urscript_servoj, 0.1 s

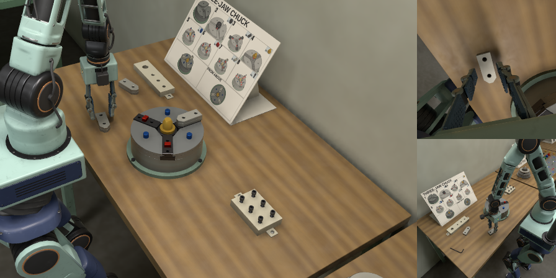R joints -29 26 11 138 -15 17 -26, 279 201 54, -1 1 -100, 98 -21 -1, 46. Torso joints 396. Base. Camera -210 -955 1049, 47 59 -66, 82 -56 8
servoj([-0.4989, 0.4557, 0.1877, 2.4032, -0.2536, 0.2990, -0.4518])
rq_move(170)
set_torso([0.396])
set_base([0.000, 0.000, 0.0000])

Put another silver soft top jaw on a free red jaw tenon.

servoj([-0.5058, 0.4654, 0.1761, 2.4091, -0.2617, 0.2743, -0.4473])
rq_move(165)
